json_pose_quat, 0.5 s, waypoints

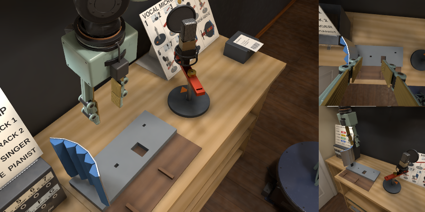R 904 562 1157, 14 -10 -98, -45 -89 3, 62. Base. Camera 639 995 1711, 19 -64 -75, -96 -29 0
{"arm": {"position": [0.904, 0.562, 1.157], "rotation": [0.034, 0.970, -0.228, 0.080], "gripper": 0.062}, "base": [0.000, 0.000, 0.000]}

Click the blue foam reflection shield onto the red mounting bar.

{"arm": {"position": [0.934, 0.642, 1.129], "rotation": [0.008, 0.981, -0.183, 0.070], "gripper": 0.056}}
